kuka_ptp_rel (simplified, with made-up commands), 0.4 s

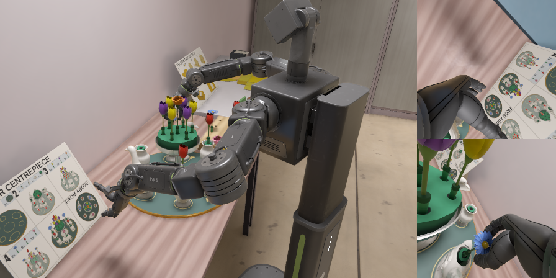R joints 90 22 -101 77 93 -43 3, 598 7 174, -5 2 -100, 61 79 -1, 33, tips 13 14 104, 20 60 105, 5 60 105, -8 36 49, -18 34 45. L joints 83 119 -109 122 60 -29 -152, 358 543 166, 96 17 -22, 21 3 98, 81, tips 13 12 103, 17 -91 104, 4 -92 105, -11 -92 102, -23 -90 84. Torso joints 754. Base. Camera -456 1015 864, 57 -67 -48, -75 -66 3

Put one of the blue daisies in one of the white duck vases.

R: PTP_REL {A1 0.05, A2 0.00, A3 0.10, A4 -0.05, A5 0.08, A6 -0.13, A7 -0.08}
R: GRIP(18.7)
R: SET_thumb({thumb_x -0.8, thumb_y -3.2, thumb_z 0.0})
